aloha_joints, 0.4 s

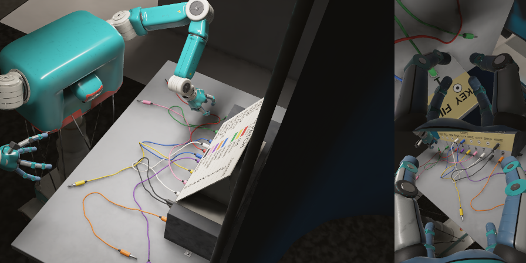R joints 105 137 -109 132 162 -52 76, 296 -349 301, 41 83 -38, 24 -51 -83, 126, tips 0 -73 123, 73 0 123, 0 73 123, -73 0 123. L joints 112 58 -126 122 71 -81 43, 437 361 131, 29 59 -75, -77 61 19, 40, tips 0 26 123, 26 0 123, 0 -27 123, -27 0 123. Torso joints 466. Base. Camera 1134 -842 1513, -34 57 -74, 77 63 13
[1.955, 1.013, -2.196, 2.133, 1.239, -1.410, 0.757, 0.31, 0.000, 0.026, 0.123, 0.026, 0.000, 0.123, 0.000, -0.027, 0.123, -0.027, 0.000, 0.123, 1.836, 2.390, -1.906, 2.299, 2.820, -0.910, 1.333, 1.00, 0.000, -0.073, 0.123, 0.073, 0.000, 0.123, 0.000, 0.073, 0.123, -0.073, 0.000, 0.123, 0.466, 0.000, 0.000, 0.000]

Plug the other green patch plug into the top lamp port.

[1.794, 1.022, -2.177, 2.017, 1.164, -1.466, 0.328, 0.31, 0.000, 0.027, 0.123, 0.026, 0.000, 0.123, 0.000, -0.026, 0.123, -0.027, 0.000, 0.123, 1.836, 2.391, -1.904, 2.299, 2.820, -0.911, 1.334, 1.00, 0.000, -0.072, 0.124, 0.072, 0.000, 0.123, 0.000, 0.073, 0.123, -0.073, 0.000, 0.123, 0.465, 0.000, 0.000, 0.000]
